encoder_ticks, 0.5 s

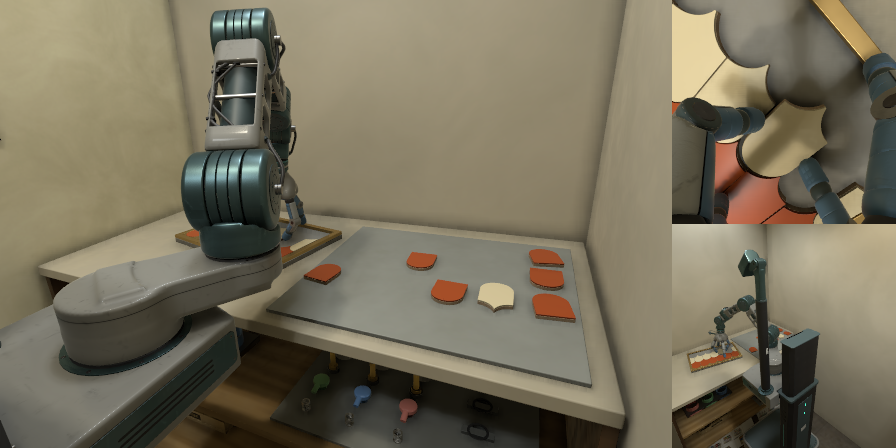R joints 32 -56 32 99 -8 45 133, 576 119 34, 2 12 -99, -21 -97 -12, 51, tips 0 -37 157, 98 0 155, 0 33 157, -97 0 156. Torso joints 587. Base. Camera -218 -453 379, 84 43 -33, 43 -90 -5
2412,1412,2410,3172,1952,2562,3556,51,0,-37,157,98,0,155,0,33,157,-97,0,156,587,0,0,2048

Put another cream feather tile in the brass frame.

2415,1395,2396,3199,1954,2548,3566,36,0,-35,156,97,0,155,0,30,156,-97,0,156,587,0,0,2048
